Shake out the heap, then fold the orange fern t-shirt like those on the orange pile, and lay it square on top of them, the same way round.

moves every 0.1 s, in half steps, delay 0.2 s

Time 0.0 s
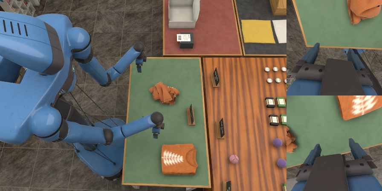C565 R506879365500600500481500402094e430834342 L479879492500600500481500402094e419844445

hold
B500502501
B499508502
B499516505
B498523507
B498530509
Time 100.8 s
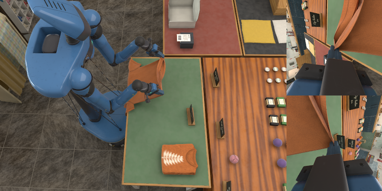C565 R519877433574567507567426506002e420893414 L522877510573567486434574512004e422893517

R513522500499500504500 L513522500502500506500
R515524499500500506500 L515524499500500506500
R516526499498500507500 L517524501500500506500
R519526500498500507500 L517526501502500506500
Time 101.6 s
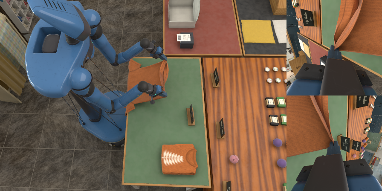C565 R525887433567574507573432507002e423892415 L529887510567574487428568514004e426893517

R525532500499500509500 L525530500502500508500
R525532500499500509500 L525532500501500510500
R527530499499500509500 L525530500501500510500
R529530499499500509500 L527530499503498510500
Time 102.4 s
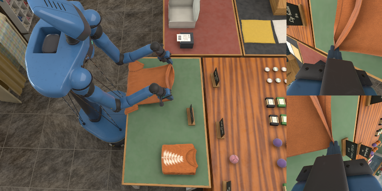C565 R537901433556583506582444509002e433889416 L541901510555583490418556515004e436890517

R533528498498500513500 L531526498502500512500
R534526500498500513500 L533526498504500511500
R534524500500500513500 L534524500504500511500
R533524498500500513500 L534524500502500512500
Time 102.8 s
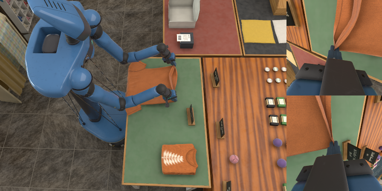C565 R545908432547588504587452509002e442885417 L548908510547588491413548516004e445886516

R531522498498500513500 L531522498502500512500
R531520498497500511500 L531520498502500512500
R530518496499500511500 L531518498502500512500
R528516497499500511500 L529516499504500511500
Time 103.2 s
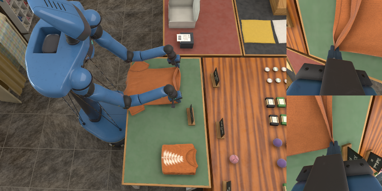C565 R552913432538592504592462509002e452879417 L555914510538592493409539517004e454880516

R527514499499500511500 L527514499504500511500
R525514500498500513500 L525512500502500512500
R525512498498500513500 L525510498501500510500
R523510499499500511500 L523510499501500510500
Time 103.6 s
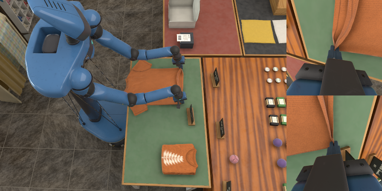C565 R559918432530595503595470509002e461871418 L562917509529596495406530517004e464873515

R521508499499500509500 L521508499501500510500
R516506499498500507500 L516506499502500508500
R508502499499500504500 L508502499
L502500499
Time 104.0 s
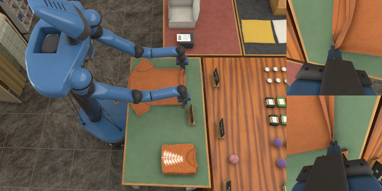C565 R564920432522598502597478510002e471861419 L567920509521598496404522517004e474864515

hold
hold
hold
hold
